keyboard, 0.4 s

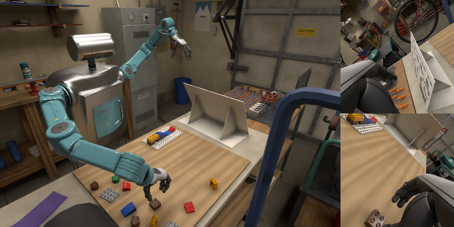R -46 573 505, 0 100 0, 71 0 70, 44, tips 15 17 124, 24 76 125, 7 76 125. L 67 250 1311, 0 100 0, -88 0 47, 96, tips 15 12 123, 21 -106 124, 4 -106 125. Base. Camera 657, 0 45 89, 100 -1 0

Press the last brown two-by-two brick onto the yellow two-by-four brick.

R> a5 f33 w3 e2 x1 thumb 0 2 0 index 0 -1 0
